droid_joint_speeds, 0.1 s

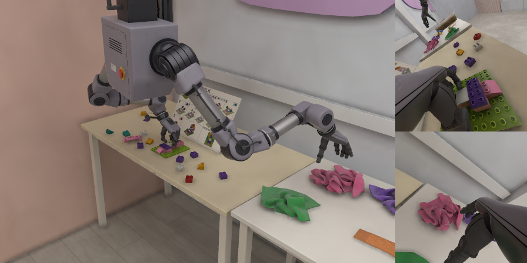R joints 23 23 87 24 -73 -1, 592 -424 195, 0 0 -100, 100 0 0, 96, tips 15 -12 123, 26 105 124, 5 106 125, -16 106 122, -40 102 103. L joints -23 33 106 66 -66 -69, 279 323 6, -3 -3 -100, -39 92 -1, 24, tips 15 -18 109, 23 -72 108, 5 -43 74, -11 -40 66, -27 -38 59. Torso joints 528. Base. Camera -551 -1328 910, 47 78 -41, 86 -51 1

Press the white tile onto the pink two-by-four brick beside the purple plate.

[0.00, 0.00, 0.00, 0.00, 0.00, 0.00, 0.00, 0.000, 0.000, 0.000, 0.000, 0.000, 0.000, 0.000, 0.000, 0.000, 0.000, 0.000, 0.000, 0.000, 0.000, 0.000, 0.01, -0.03, 0.01, -0.03, -0.02, 0.01, 0.73, 0.000, 0.000, 0.000, -0.005, -0.012, 0.005, 0.000, 0.000, 0.000, 0.000, 0.000, 0.000, 0.000, 0.000, 0.000, 0.000, 0.000, 0.000, 0.00]
